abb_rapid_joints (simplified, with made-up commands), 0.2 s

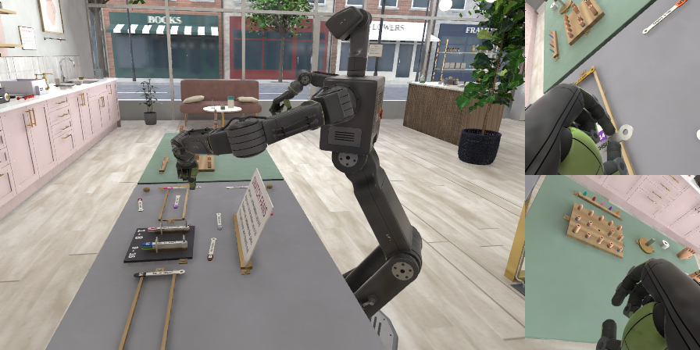R joints 87 88 -79 119 81 -62 22, 431 -368 268, 1 0 -100, 98 20 1, 8, tips 18 30 107, 18 63 108, 6 43 74, -10 41 66, -21 39 60. L joints 68 60 -82 85 107 -49 -47, 513 287 98, 0 0 -100, -52 86 0, 1, tips 18 -34 106, 18 -57 108, 6 -44 67, -10 -41 60, -22 -40 54. Torso joints 461. Base. Camera -183 1295 561, 37 -87 -32, -92 -39 2
T_ROB_R: MoveAbsJ [87.4,88.4,-78.7,119.1,80.9,-62.3,21.8], v10, fine, tool0;
T_ROB_R: g_MoveTo 8.3;
T_ROB_R: Set_thumb [17.6,30.1,106.9];
T_ROB_R: Set_index [18.0,63.4,108.0];
T_ROB_R: Set_middle [6.0,43.3,74.1];
T_ROB_R: Set_ring [-9.6,40.6,65.7];
T_ROB_R: Set_little [-21.1,38.7,59.8];
T_ROB_L: MoveAbsJ [68.3,60.5,-82.2,84.8,107.0,-49.3,-46.7], v10, fine, tool0;
T_ROB_L: g_MoveTo 1.2;
T_ROB_L: Set_thumb [17.5,-34.0,106.2];
T_ROB_L: Set_index [18.5,-57.0,107.6];
T_ROB_L: Set_middle [6.4,-43.5,66.6];
T_ROB_L: Set_ring [-10.3,-41.5,59.7];
T_ROB_L: Set_little [-21.6,-40.1,54.3];
Set_torso [461.5];
Set_base [0.0,0.0,0.0];

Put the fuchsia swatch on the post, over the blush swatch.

T_ROB_R: g_MoveTo 8.0;
T_ROB_R: Set_thumb [17.7,29.2,106.8];
T_ROB_R: Set_index [18.0,63.2,107.9];
T_ROB_R: Set_middle [5.7,43.5,73.8];
T_ROB_R: Set_ring [-9.7,40.6,65.4];
T_ROB_R: Set_little [-20.5,38.8,59.1];
T_ROB_L: MoveAbsJ [65.4,65.6,-79.2,82.6,112.2,-52.5,-55.5], v300, fine, tool0;
T_ROB_L: g_MoveTo 0.0;
T_ROB_L: Set_thumb [17.6,-35.5,104.9];
T_ROB_L: Set_index [18.6,-54.1,106.2];
T_ROB_L: Set_middle [6.4,-43.5,67.1];
T_ROB_L: Set_ring [-10.0,-41.3,59.5];
T_ROB_L: Set_little [-20.4,-39.6,55.0];
